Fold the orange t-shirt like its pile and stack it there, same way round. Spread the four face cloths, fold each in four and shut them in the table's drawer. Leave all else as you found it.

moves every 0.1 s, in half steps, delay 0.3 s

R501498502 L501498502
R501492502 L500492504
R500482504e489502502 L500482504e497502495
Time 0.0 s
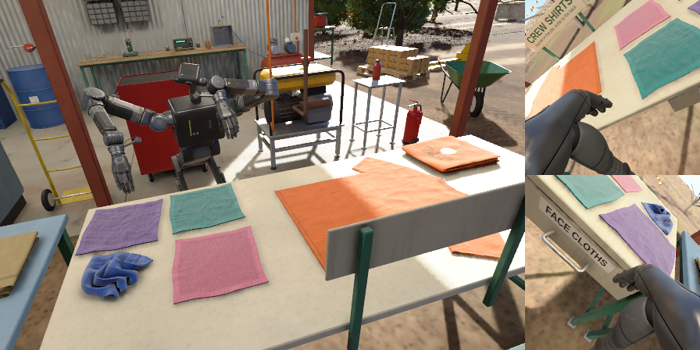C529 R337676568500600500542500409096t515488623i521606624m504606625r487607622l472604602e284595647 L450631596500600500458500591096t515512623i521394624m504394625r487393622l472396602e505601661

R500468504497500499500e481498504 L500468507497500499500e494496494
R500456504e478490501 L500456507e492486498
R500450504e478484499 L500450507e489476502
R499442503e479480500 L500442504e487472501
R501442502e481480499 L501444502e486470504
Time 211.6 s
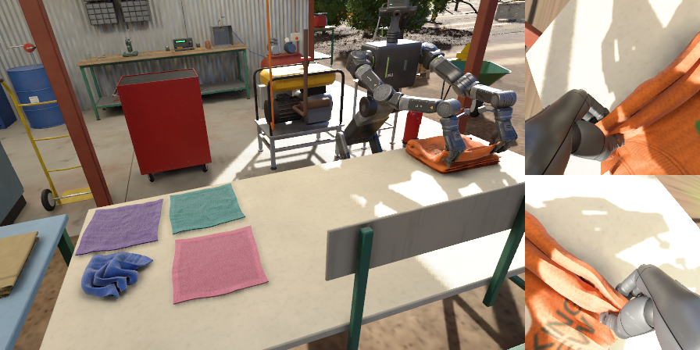C529 R694664556489595529534531411003t518534625i521553626m504550625r489546620l472588610e647609629 L752664572495595531486469594001t517463625i522445627m501449626r488455620l472451609e756610658

hold
hold
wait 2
Rt503540479i497475488m501490494r500501500 L500498500497500499500t504460478i497526488m504510494r500499500l500497500
R500496500496500498500t500520491i499494496m500504498r499513502l500499500 L501498497t501482492i499506497m503498498r499487502l498487502
R501496497495500499500t498494499i500515500m500520501r499523502l500493500 L501498497496500500500t498509499i499487499m500480501r499478503l499475501
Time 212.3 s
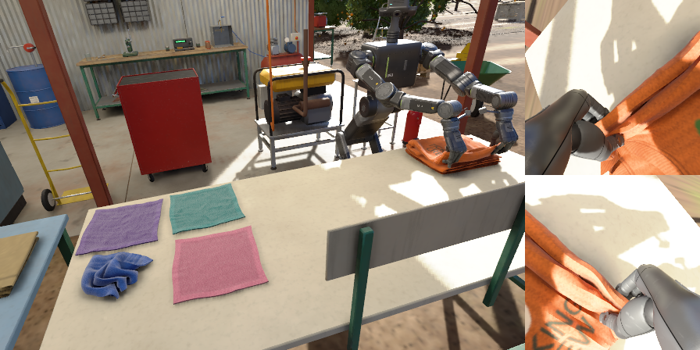C529 R694665556489595529533531411003t517534625i521553626m504550626r488547620l472588610e647610629 L752665572496595531486469594001t517463625i522445627m501449626r488455620l472451609e756610658

R500498496495500499500t498483500i499522499m500523500r499525502l501492500 L501496497495500499500t498520500i499479498m500478499r499476502l501475500
R501498497495500499500t498479501i500522498m500520499r500515500l501492499 L501496497495500499500t498524500i499479497m500480498r501485500
R501496497t499483500i500515498m500511499r500510499l500499499 L501496497495500499500m501490498r501490499l502492499
R499496498495500499500t499495500i500505500m500504500l500500499 L499496498493500500500t500505500i500496500m500497500r501493499
R499496498495500499500i500499500r500503500 L500496500i500501501
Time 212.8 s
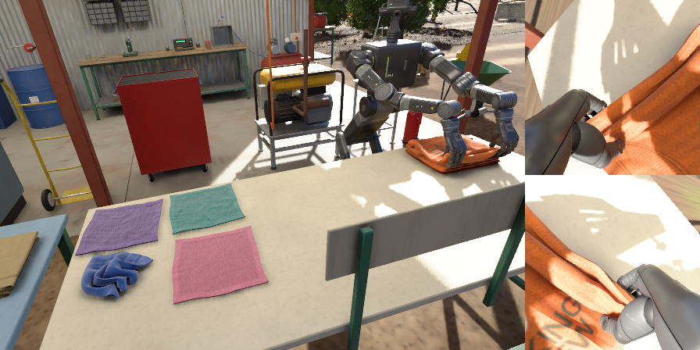C529 R694665555490596526534528410029t516526624i521569626m504570626r487570622l473580610e647610629 L753665570496596528486472595029t516474624i521431626m504429626r487432623l472426610e757611659

R500498500494500497500t500502500m500499500 L502496499496500500500t500498501r500498500
R502496499i500498500 L501496497496500500500m500501500
R501496497496500498500 L501498497495500499500t500499500
R502496496495500499500 L501498497493500500500
R502496492489500497500 L502496492487500498500
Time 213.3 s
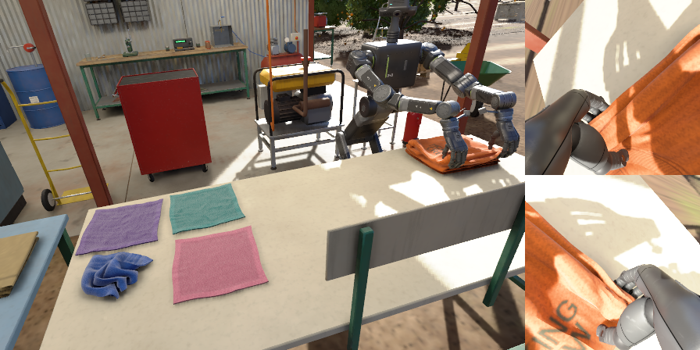C529 R694664553492597521534523409045t515517624i521576625m504577625r487577622l473579609e645613630 L753664569496597523486476596045t515483625i521423625m504423625r488423622l473422610e758613660

R503498485484500496500 L504496486483500498500
R502496480482500492500 L505496481480500498500
R504498479482500492500 L504496479480500498500
R506496478479500491500 L506496478480500498500
R505498481480500493500 L506496478479500496500
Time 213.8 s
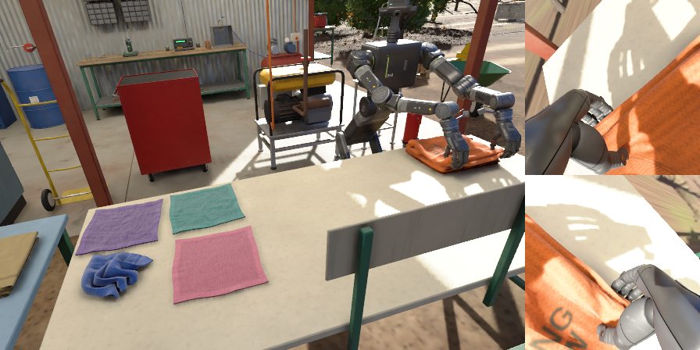C529 R695664550495599512535513407044t515517624i521576625m504576625r487577622l473579609e643615630 L754664565498599513486487598044t515483624i521424625m504424625r488424622l473422610e760616662

R505496481480500493500 L507498480479500496500
R505492481483500494500 L503494482480500498500
R502476487485500495500 L503476489486500499500
R499458498491500496500 L501456497490500499500
R498444504494500497500 L499442503
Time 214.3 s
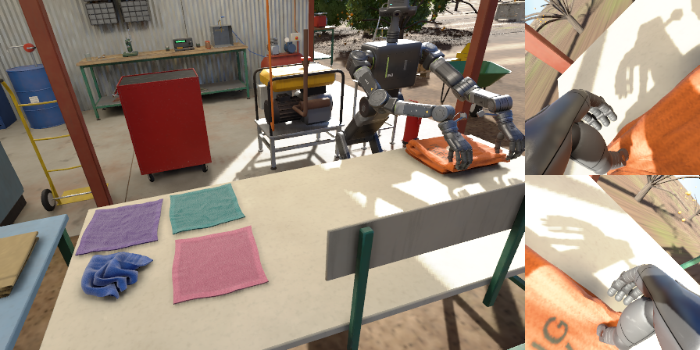C529 R697664544501600497535497406044t515517624i521576625m504576625r487577622l473579609e641618631 L755664559501600497486503599044t515483624i521424625m504424625r488424622l473422610e760618663

R499440510 L498440508496500500500
R492434530 L493434532e533500513
R486428556e452506500 L485430557500500500500
R481426575503500501500 L481424575
R481422580 L479424579504500500500
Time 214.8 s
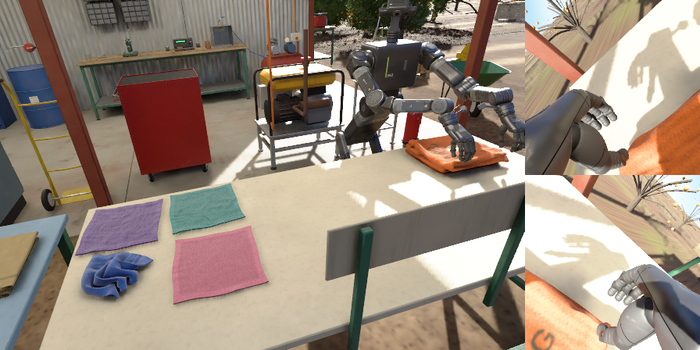C529 R697651544504599491535490407044t515517624i521576625m504576625r487577622l473579609e636618631 L755652560501599490486510598044t515483624i521424625m504424625r488424622l473422610e765619665

R480424578504500502500 L481424580
R481426575504500502500 L482426577505500501500
R482424577505500501500 L482424577505500501500
R480424578 L481424575
R480422578505500501500 L481422575504500500500
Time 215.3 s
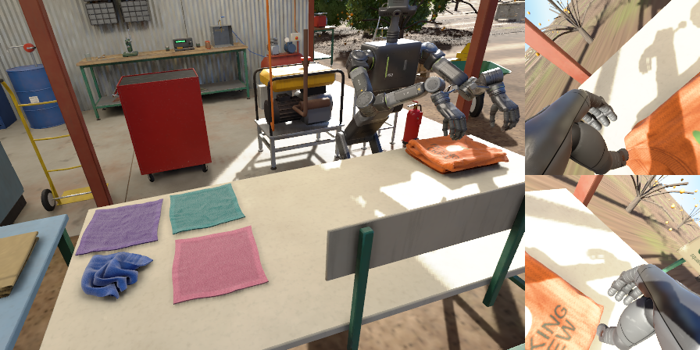C529 R692633563503600492535491407044t515517624i521576625m504576625r487577622l473579609e624620632 L750633578501600491485509599044t515483624i521424625m504424625r488424622l473422610e775621672

R479424576 L479424576
R482422577 L480422578505500501500
R482424577504500502500e486460483 L480424578e521460492
R482422577505500501500e471436478 L479422576505500501500e538436494
R481426571e464422477 L482428573e546424499
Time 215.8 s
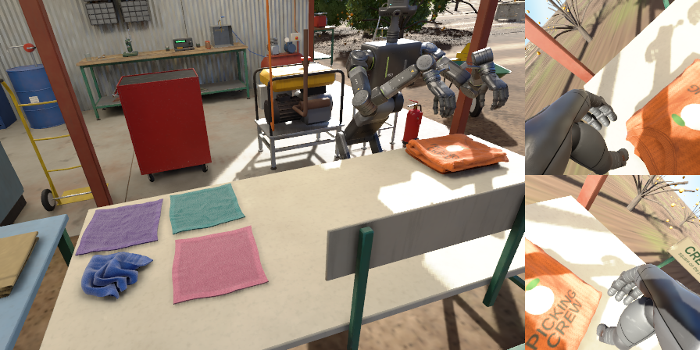C529 R688617579502600494535494406044t515517624i521576625m504576625r487577622l473579609e620618631 L746617595501600494485507599044t515483624i521424625m504424625r488424622l473422610e778618673

R487450549e473444485 L489450548e530444499
L495478524
hold
hold
hold
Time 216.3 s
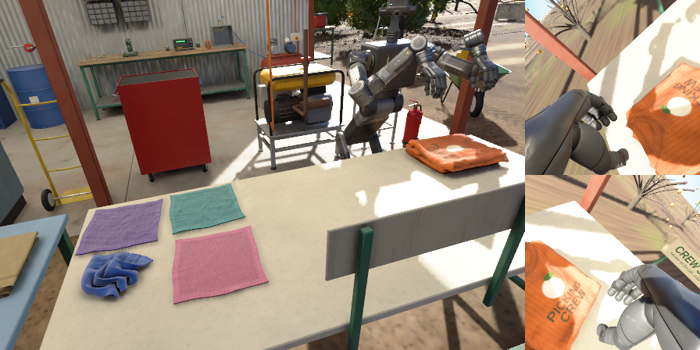C529 R684602595501600496535496406044t515517624i521576625m504576625r487577622l473579609e614604626 L742602610501600496485504599044t515483624i521424625m504424625r488424622l473422610e786605672

hold
R500496504
R500496504
R500496504
hold
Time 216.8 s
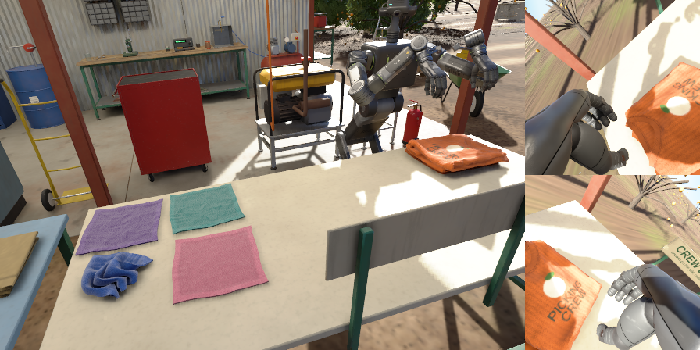C529 R684602595501600497535496406044t515517624i521576625m504576625r487577622l473579609e614604626 L742602610500600496485504599044t515483624i521424625m504424625r488424622l473422610e786605672

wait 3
B500497500
B501494499
B501490499
B502487499
L496498500 B502483499
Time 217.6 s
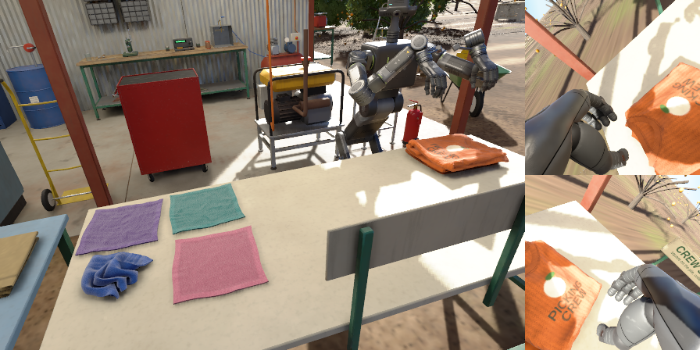C529 R684601595501600496535496406044t515517624i521576625m504576625r487577622l473579609e614604626 L742602610500600496485504599044t515483624i521424625m504424625r488424622l473422610e786605672

B502480498
B502477498
B503473498
B503471498
B503467498
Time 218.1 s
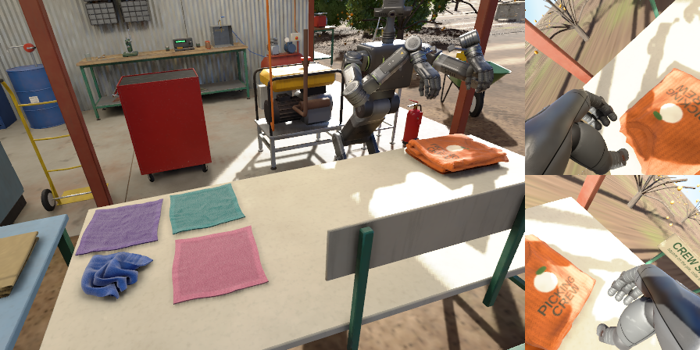C529 R675602592501600497534496406044t515517624i521576625m504576625r487577622l473579609e607604624 L733602606500600496486504599044t515483624i521424625m504424625r488424622l473422610e779605669

B504464497
B504462497
B504459496
B504456496
B505453496
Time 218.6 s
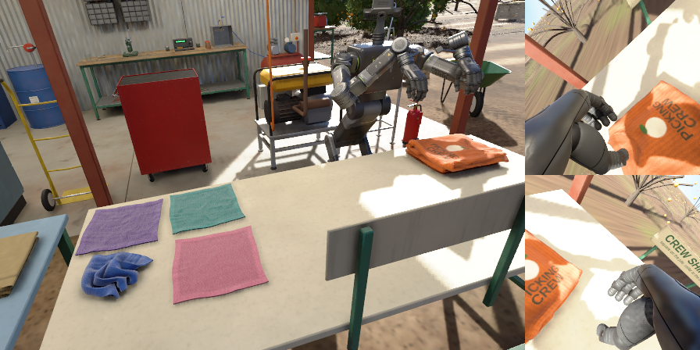C529 R656602585501600496533496406044t515517624i521576625m504576625r487577622l473579609e587604617 L714602599500600496487504599044t515483624i521424625m504424625r488424622l473422610e759605661

B505450496
B505448496
B506445496
B506443496
B506442495
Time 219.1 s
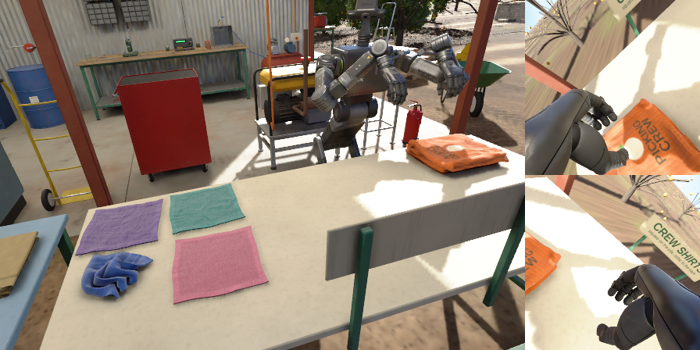C529 R633602578501600497532496405044t515517624i521576625m504576625r487577622l473579609e567604612 L692602591500600496488504599044t515483624i521424625m504424625r488424622l473422610e740605653

B506440495
R499498503 B506437495
B506435495
B507434495
B507433494
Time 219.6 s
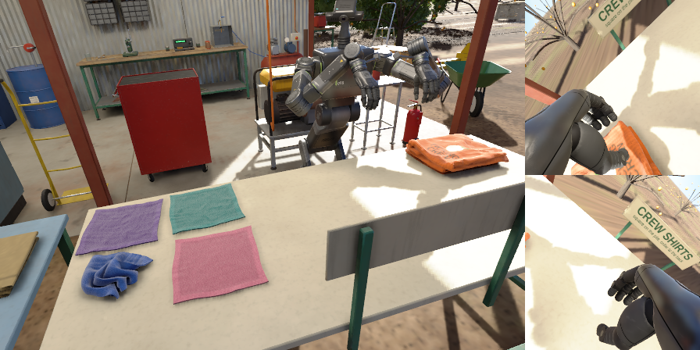C529 R602602568501600496530496405044t515517624i521576625m504576625r487577622l473579609e537604603 L661602580500600496490504599044t515483624i521424625m504424625r488424622l473422610e710605642

B507431494
B507430494
B507430495
B507429494
B507427494
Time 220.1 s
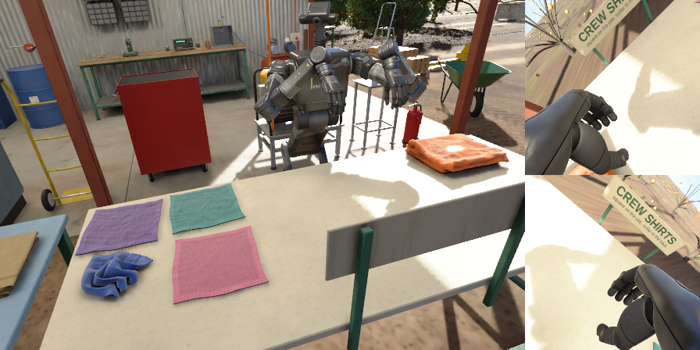C529 R565602557501600496528496404044t515517624i521576625m504576625r487577622l473579609e501604594 L624602568500600496492504600044t515483624i521424625m504424625r488424622l473422610e675605629

B508426494
B508426494
B507426494
B507426494
B508425494
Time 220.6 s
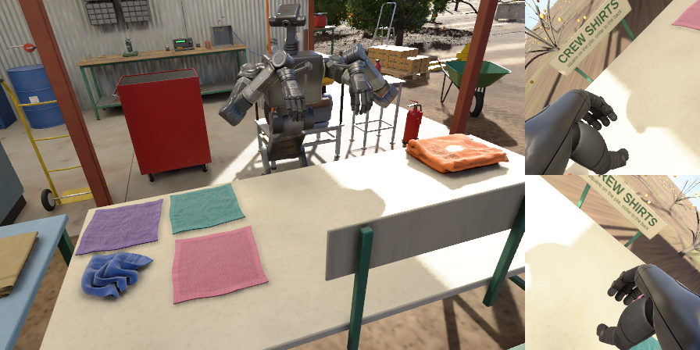C529 R525602547501600496526496404044t515517624i521576625m504576625r487577622l473579609e462604585 L584602556500600496494504600044t515483624i521424625m504424625r488424622l473422610e637605616

B508426494
B507425494
B507426494
B507426494
B508427494
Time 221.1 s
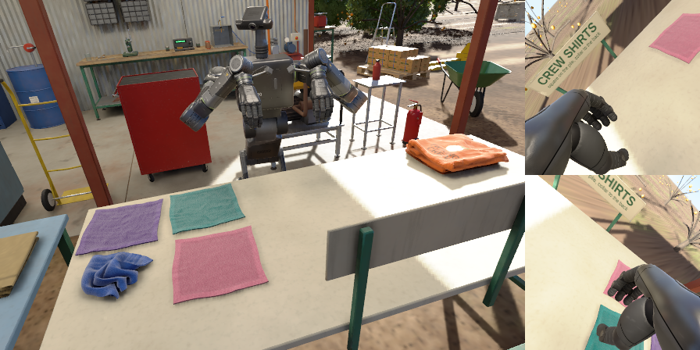C529 R480602535501600496524496403044t515517624i521576625m504576625r487577622l473579609e414604574 L540602544500600496496504600044t515483624i521424625m504424625r488424622l473422610e590605601

B507429495
B507429495
B507431495
B507433494
B507434494
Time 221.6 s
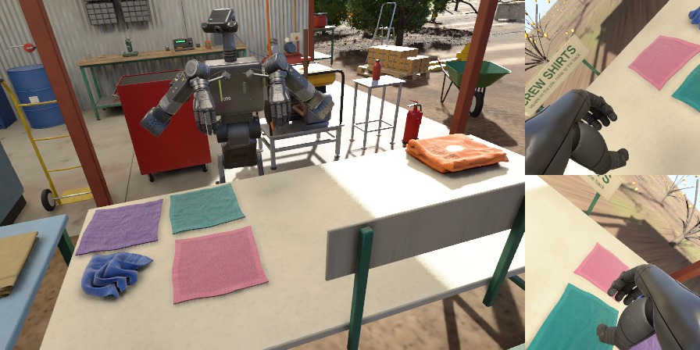C529 R444602527501600496522496403044t515517624i521576625m504576625r487577622l473579609e383604568 L503602535500600496498504600044t515483624i521424625m504424625r488424622l473422610e559605592

B506435495
B506438495
B506439495
B506441495
B506444496
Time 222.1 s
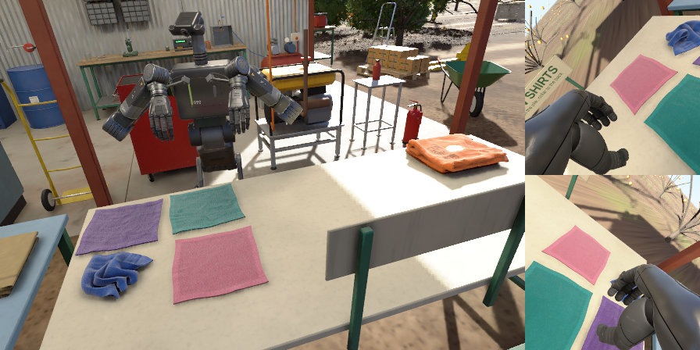C529 R403602519501600496520496402044t515517624i521576625m504576625r487577622l473579609e339604561 L463602525500600496500504600044t515483624i521424625m504424625r488424622l473422610e516605581

B506445496
B505448496
B505450496
B505454496
B504456496
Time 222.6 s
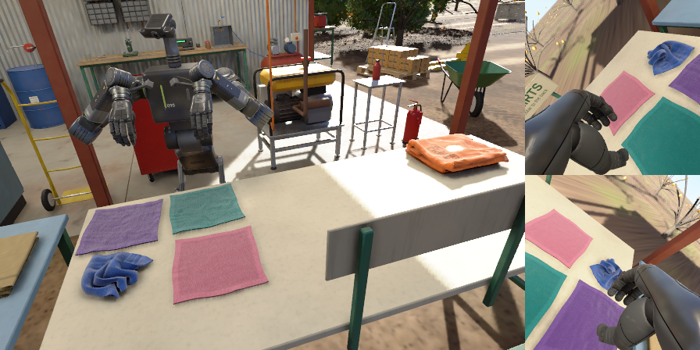C529 R375602514501600496519496402044t515517624i521576625m504576625r487577622l473579609e315604557 L435602519500600496502504600044t515483624i521424625m504424625r488424622l473422610e492605574

B504459497
B504462497
B504465497
B503468497
B503471498
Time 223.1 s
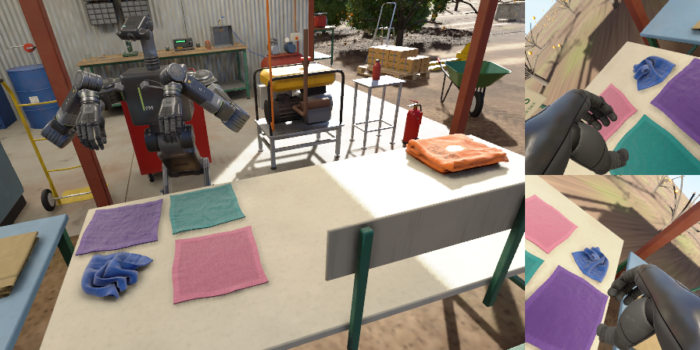C529 R348602510501600496517496402044t515517624i521576625m504576625r487577622l473579609e285604553 L408602514500600496503504600044t515483624i521424625m504424625r488424622l473422610e462605567

B503474498
B503477498
B502480498
B501483499
B501487499
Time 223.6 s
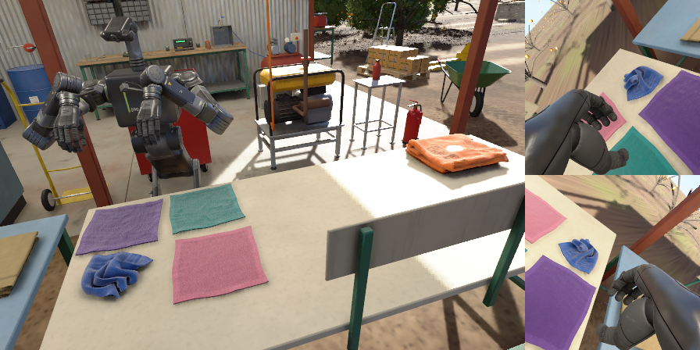C529 R332602507501600496516496401044t515517624i521576625m504576625r487577622l473579609e270604551 L392602511500600496504504600044t515483624i521424625m504424625r488424622l473422610e447605564

B501491499
B501494499
hold
hold
hold
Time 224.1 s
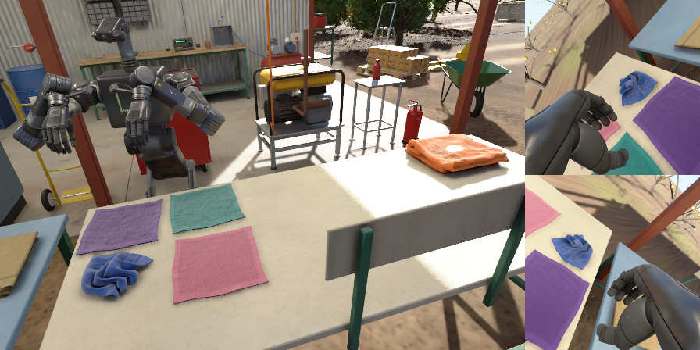C529 R325602507501600496516496401044t515517624i521576625m504576625r487577622l473579609e264604551 L385602510500600496505504600044t515483624i521424625m504424625r488424622l473422610e441605563

hold
hold
hold
B502501498
B511504489
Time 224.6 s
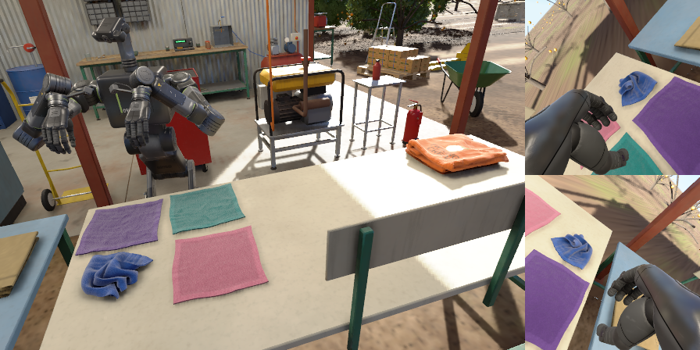C529 R325602506501600496516496401044t515517624i521576625m504576625r487577622l473579609e263604550 L385602510500600496505504600044t515483624i521424625m504424625r488424622l473422610e440605563

B526508475
B539512462
B546515455
B548516454
B542514460
B531510470
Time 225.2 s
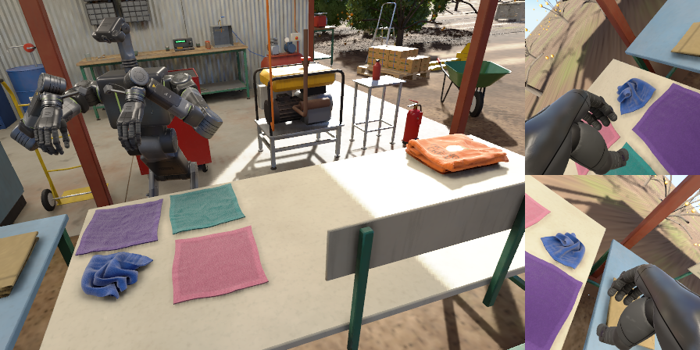C529 R320601501501600496510495401044t515517624i521576625m504576625r487577622l473579609e261604547 L380601500500600496511504599044t515483624i521424625m504424625r488424622l473422610e439605548

B515505485
hold
hold
hold
hold
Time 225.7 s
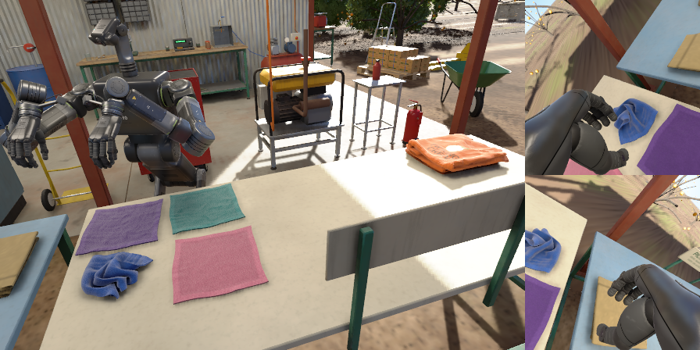C529 R311602483500600497497497400044t515517624i521576625m504576625r487577622l473579609e258604540 L371603475499600497523503597044t515483624i521424625m504424625r488424622l473422610e435605518

hold
hold
hold
hold
hold
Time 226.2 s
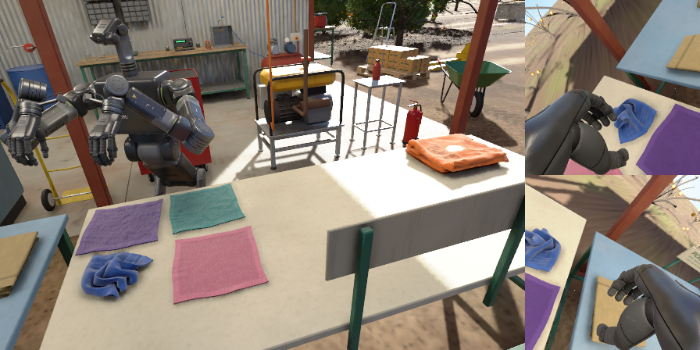C529 R311602485500600496497496400044t515517624i521576625m504576625r487577622l473579609e258604540 L371602477499600497523503597044t515483624i521424625m504424625r488424622l473422610e435605519

hold
L511530480500510500500t500499500i500501500m500501500r500501500l500499500e536502514
L524562458500522500500t500496500i500502500r500502500l500502500e557514527
L535582445502528499500t501486498i500507499m500503499
L535582445500530500500t500497500i500501500m500501500
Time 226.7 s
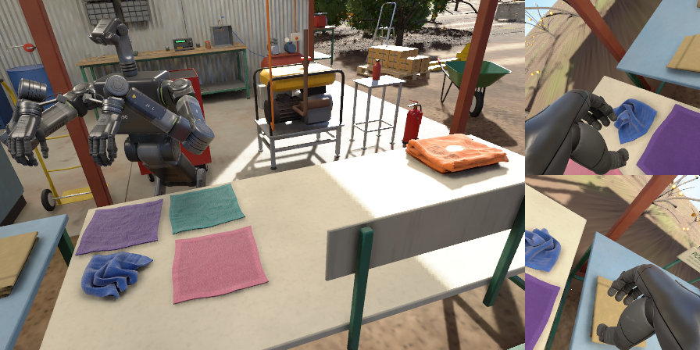C529 R311602485500600496497496400044t515517624i521576625m504576625r487577622l473579609e258604540 L371602477499600496523504597044t515483624i521424625m504424625r488424622l473422610e437605519

L532582447500528500500t500502500e526542529
L532582447500528500500e518542527
L530580448500528500500
L532580447498528501500
L532580447498528501500
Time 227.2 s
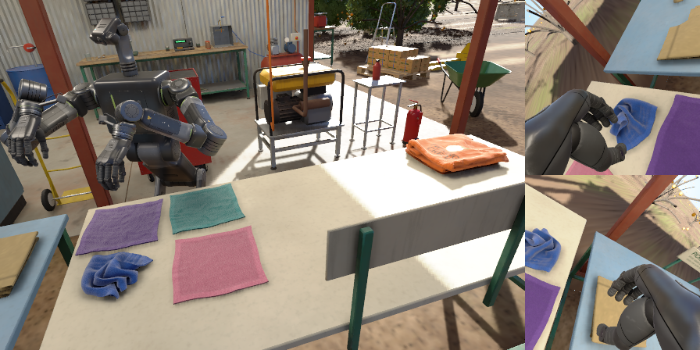C529 R311602485500600496497496400044t515517624i521576625m504576625r487577622l473579609e258604540 L378620465499600498543502590036t516477624i521427625m504426625r488425622l473424610e446612526

L532580447500528500500
L529580446499528498500
L529580446499528498500
L527580447499528498500
L528574452500526500500
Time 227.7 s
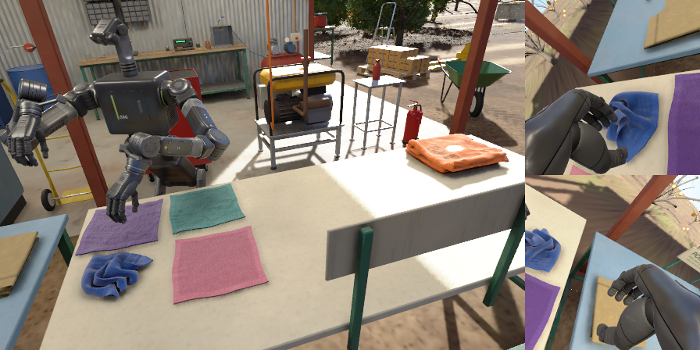C529 R311602485500600496497496400044t515517624i521576625m504576625r487577622l473579609e258604540 L386643450498600499566502575039t515480624i521426625m504425625r488425622l473424610e445618529

L518548471498518501500
hold
hold
L501496502
hold
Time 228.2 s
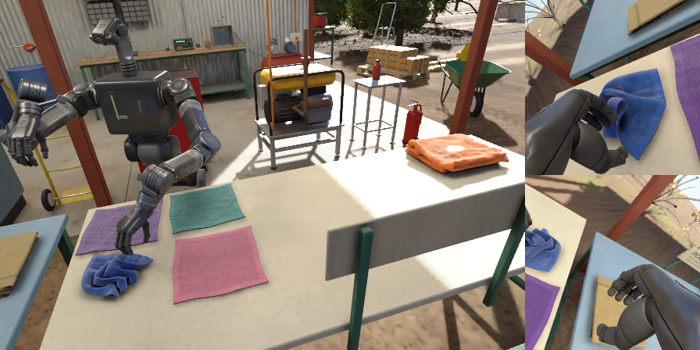C529 R311602485500600496497496400044t515517624i521576625m504576625r487577622l473579609e258604540 L392659439498600500579502561039t515480624i521426625m504425625r488425622l473424610e438618525

hold
hold
hold
L496514505500512500500
L491532505500526500500
